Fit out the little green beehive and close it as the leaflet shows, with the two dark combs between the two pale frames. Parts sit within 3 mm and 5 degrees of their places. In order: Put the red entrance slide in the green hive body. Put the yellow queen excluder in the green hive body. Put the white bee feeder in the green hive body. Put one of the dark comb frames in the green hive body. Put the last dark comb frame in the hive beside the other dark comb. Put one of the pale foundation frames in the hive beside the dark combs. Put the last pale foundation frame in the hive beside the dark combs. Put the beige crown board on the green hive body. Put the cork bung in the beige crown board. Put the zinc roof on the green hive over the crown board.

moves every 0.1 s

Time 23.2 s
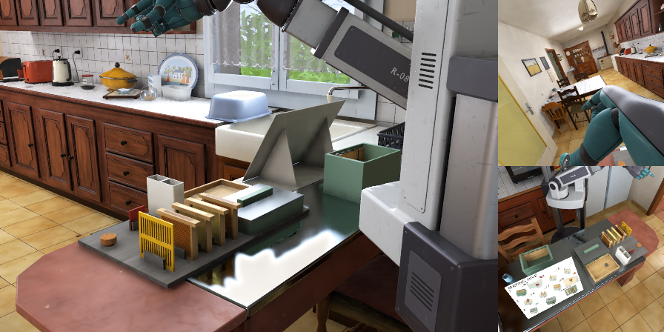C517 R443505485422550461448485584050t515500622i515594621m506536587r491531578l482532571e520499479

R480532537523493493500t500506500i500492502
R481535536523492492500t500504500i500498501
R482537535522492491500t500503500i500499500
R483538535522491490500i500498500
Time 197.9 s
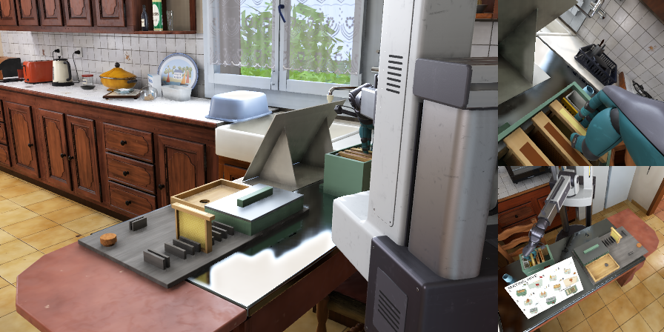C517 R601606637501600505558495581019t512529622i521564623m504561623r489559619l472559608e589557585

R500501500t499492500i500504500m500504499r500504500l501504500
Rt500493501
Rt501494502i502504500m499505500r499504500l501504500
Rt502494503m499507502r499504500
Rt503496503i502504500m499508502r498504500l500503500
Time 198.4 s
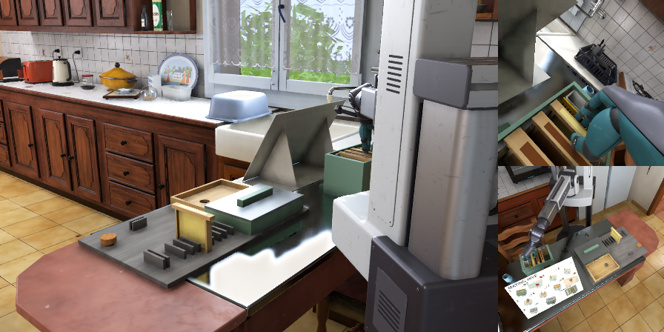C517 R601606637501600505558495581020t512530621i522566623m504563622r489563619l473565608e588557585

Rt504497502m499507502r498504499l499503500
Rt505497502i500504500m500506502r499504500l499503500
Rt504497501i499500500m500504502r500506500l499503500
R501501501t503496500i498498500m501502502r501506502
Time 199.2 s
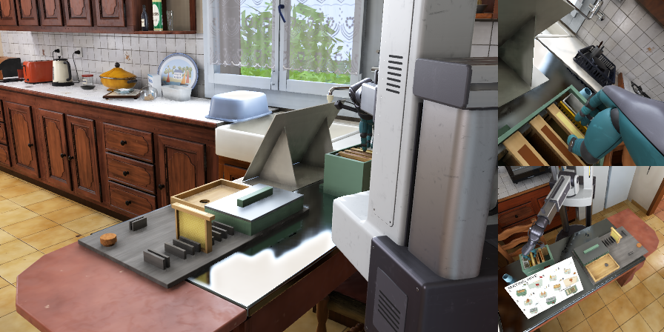C517 R601601637501600505558495581027t516523621i521565623m504565624r490568619l472570608e588554585

R501482501t496504500i501501500r498498500
R501486501i500501500m500500499r498499500
R500492501t497504501
hold
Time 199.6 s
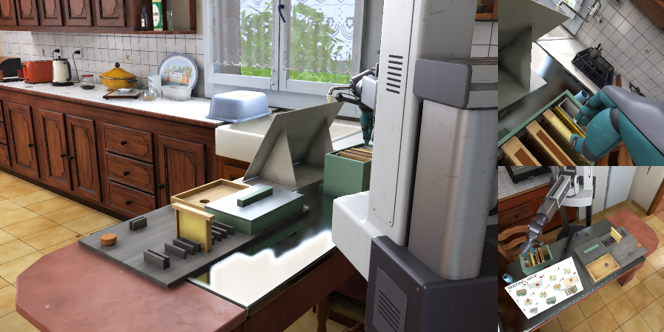C517 R601596637501600505558495581023t512528621i521566623m504565623r488567619l472570608e589549585

hold
hold
R490495500503500501500t503498500i500502500m500503500r500502500l500501500
R478489499507500502500t503495500i500506500m500507500r500505500l500504500
R464486496510500504500t503492500i500508500m500509500r500508500l500507499
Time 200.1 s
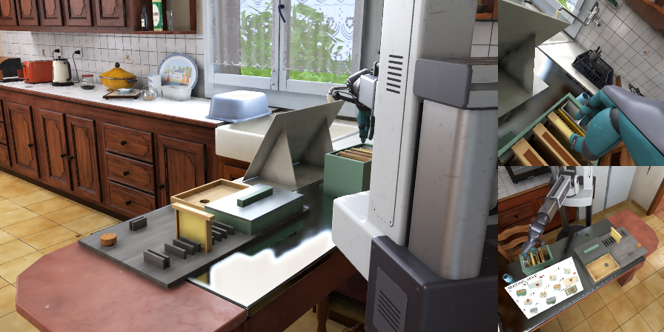C517 R597594637500600510558492581026t514527622i521568623m504568623r488569619l472571608e585548583

R454486493512500505500
R449487489512499506500
R448489487511499507500
R448490485509498507500
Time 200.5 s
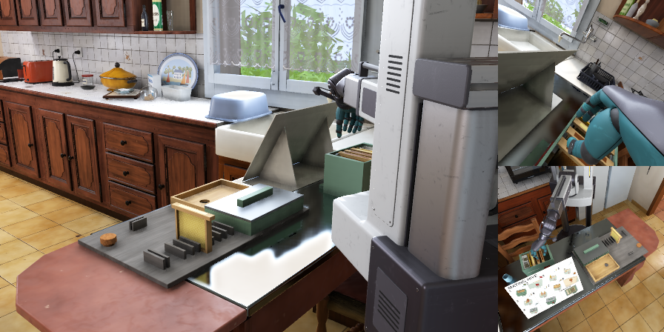C517 R576588633492596526558483579038t515521622i521574623m504575623r488575619l472577607e572547572

R448491483508498507500
R448493480507498508500
R450495479506498508500
R450496477504497507500
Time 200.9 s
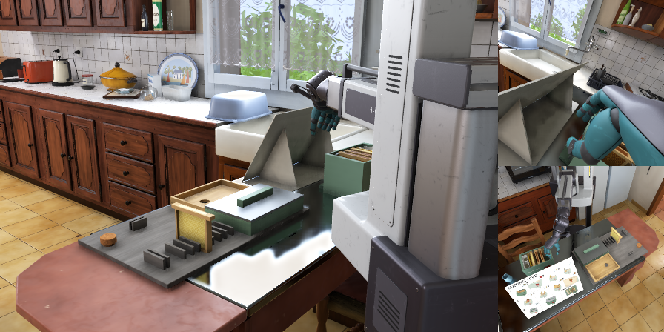C517 R554585626482591536558481579039t515521622i521574623m504575623r488575619l472577607e558547560

R451497476503497507500
R452498474502497507500
R453499473501497507500
R454501471499497506500
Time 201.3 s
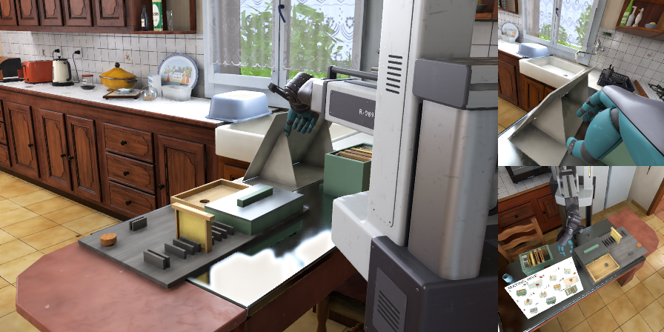C517 R533584615472588539557483580039t515521622i521574623m504575623r488575619l472577607e546548550

R455502470499497506500
R456503469498496505500
R457504467497496504500
R458506466496497504500
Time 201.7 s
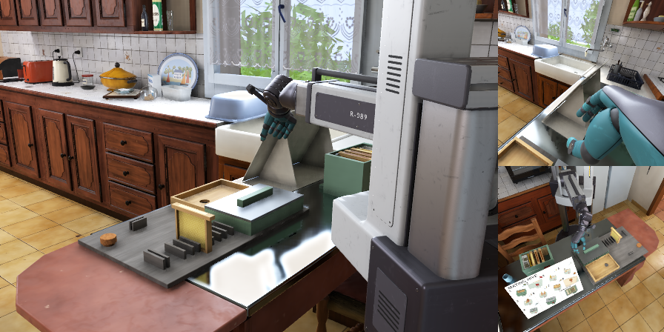C517 R513585601464586536554488583039t515521622i521574623m504575623r488575619l472577607e534548539

R459507465496497503500
R460508463495497502500
R462508462494497502500
R465509461494497501500
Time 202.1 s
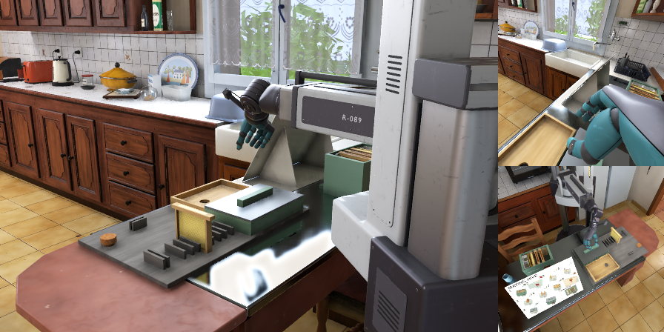C517 R496588585460587529552495585039t515521622i521574623m504575623r488575619l472577607e522549528

R466510460494497499500
R467511458493497498500
R468511458493497497500
R470512456493498496500
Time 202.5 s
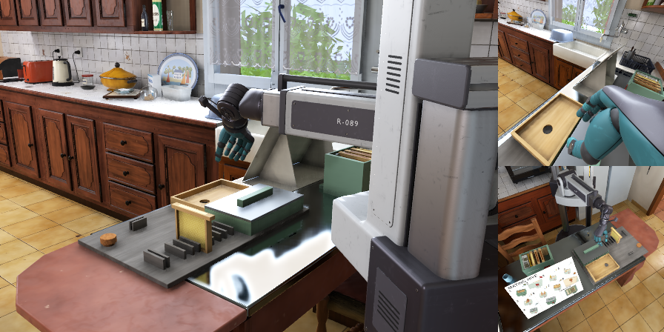C517 R482592567462590521549501587039t515521622i521574623m504575623r488575619l472577607e511550517

R472512455492498494500
R475512453492499493500
R477513452493499491500
R480513450493499489500
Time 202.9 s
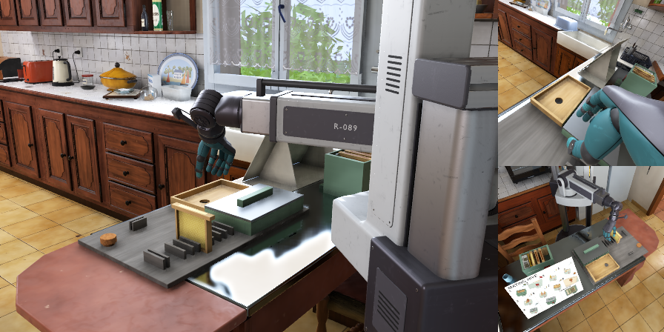C517 R471598547470595512548504588039t515521622i521574623m504575623r488575619l472577607e498551504

R483512450493499487500
R487511452494500486500
R491510457496500485500
R496509469497500488500
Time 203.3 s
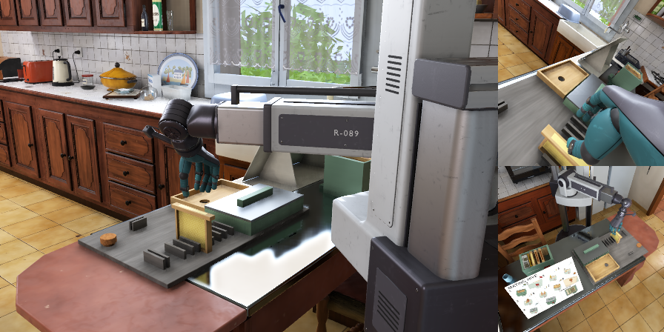C517 R465603527489599505548501587039t515521622i521574623m504575623r488575619l472577607e485553491

R499508479497500491500
R501505490498500494500
hold
hold
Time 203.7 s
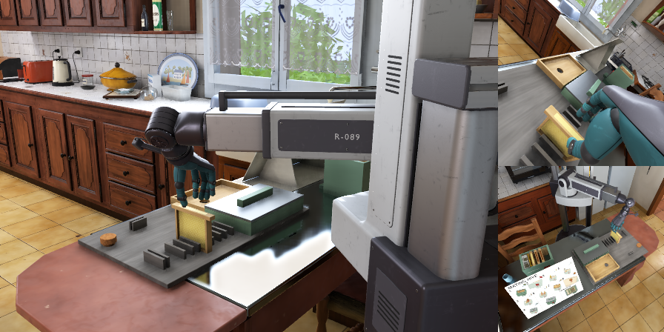C517 R465605521498600503548498587039t515521622i521574623m504575623r488575619l472577607e480555487

hold
hold
hold
R501499502
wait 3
R501508502499500501500
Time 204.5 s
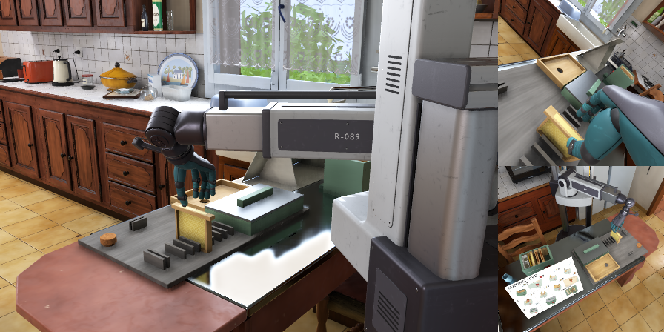C517 R465605521498600503548498588039t515521622i521574623m504575623r488575619l472577607e480555487

R501516503
R501517503
R501514502
R501509501
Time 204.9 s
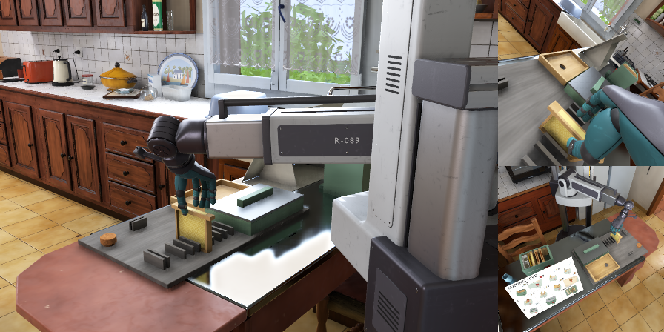C517 R465611521497600502548499588039t515521622i521574623m504575623r488575619l472577607e481560488

hold
hold
hold
Rt500504500i500498500m500496500r500496500l500496500
Rt500506500i500496500m500495500r500495500l500494500
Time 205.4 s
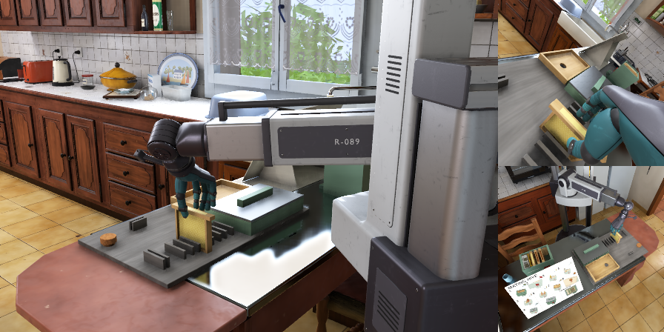C517 R465612521497600502548499588038t515521622i521574623m504574623r488575619l472576607e481561488

Rm500495500r500495500l500496500
Rt500504500i500497500m500495500r500495500l500495500
Rt500504500i500497500m500495500r500495500l500493500
Ri500497500m500495500r500495500
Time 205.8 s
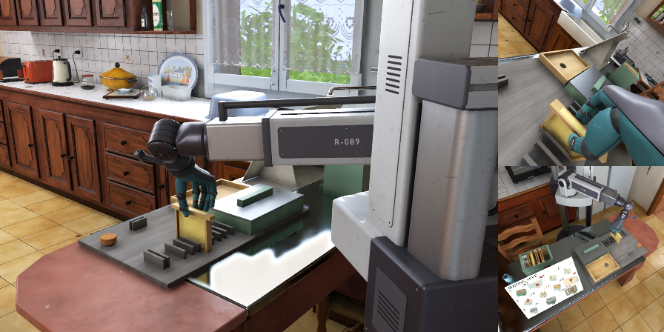C517 R465612521497600502548499588026t515527622i521569623m504567623r488568619l472569608e481561488

Rt500504500i500497500m500495500r500495500l501494500
Rt500504500i500497500m500495500r500495500l501496500
Rt500504500i500497500m500495500r500495500l500496500
Rt500504500i500496500m500495500r500495500l500497500
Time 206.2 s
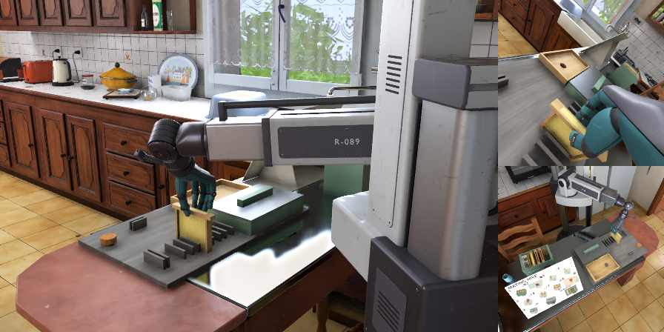C517 R465612521497600502548499588018t515531622i521566623m504562623r488563619l473563608e481561488

Rt500499500i500496500m500499500r500495500l500497500
Ri500496500r500495500l500497500
Rt500503499i500499500m500498499r500497500
Rt501512496i500497499m500496498
